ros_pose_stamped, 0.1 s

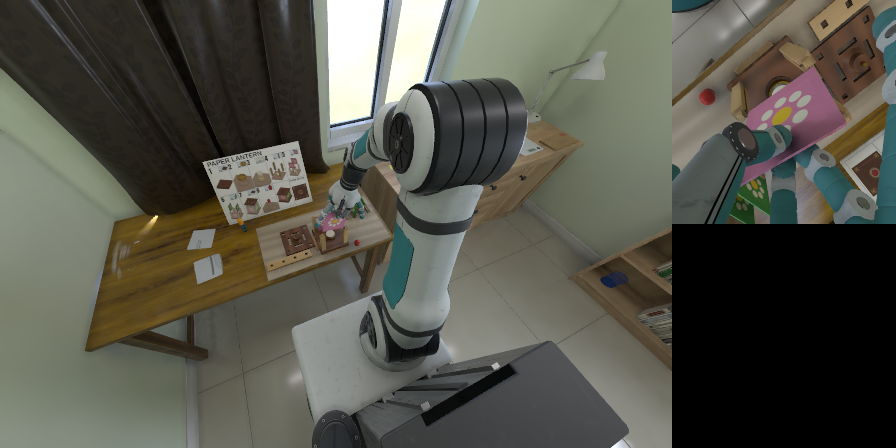R 488 -39 991, 9 21 -97, 100 -1 8, 1, tips 0 -5 146, 89 -29 145, 6 8 148, -6 8 148, -89 -29 145. Base. Head -22 53. Camera 10 159 1621, 56 -22 -80, -37 -93 0
pose: {position: {x: 0.4876, y: -0.0389, z: 0.9907}, orientation: {x: -0.704, y: -0.701, z: -0.105, w: 0.045}}
gripper: {position: 0.0008}
thumb: {thumb_x: 0.0000, thumb_y: -0.0052, thumb_z: 0.1459}
index: {index_x: 0.0891, index_y: -0.0292, index_z: 0.1450}
middle: {middle_x: 0.0061, middle_y: 0.0077, middle_z: 0.1481}
ring: {ring_x: -0.0062, ring_y: 0.0080, ring_z: 0.1480}
little: {little_x: -0.0892, little_y: -0.0290, little_z: 0.1452}
base: {forward: 0.0000, left: 0.0000, turn_left: 0.000}
head: {pan: -0.381, tilt: 0.928}

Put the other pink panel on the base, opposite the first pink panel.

pose: {position: {x: 0.4890, y: -0.0395, z: 0.9871}, orientation: {x: -0.707, y: -0.698, z: -0.109, w: 0.046}}
gripper: {position: 0.0002}
thumb: {thumb_x: 0.0000, thumb_y: 0.0017, thumb_z: 0.1414}
index: {index_x: 0.0895, index_y: -0.0294, index_z: 0.1450}
middle: {middle_x: -0.0009, middle_y: -0.0015, middle_z: 0.1411}
ring: {ring_x: 0.0016, ring_y: -0.0006, ring_z: 0.1417}
little: {little_x: -0.0891, little_y: -0.0291, little_z: 0.1452}
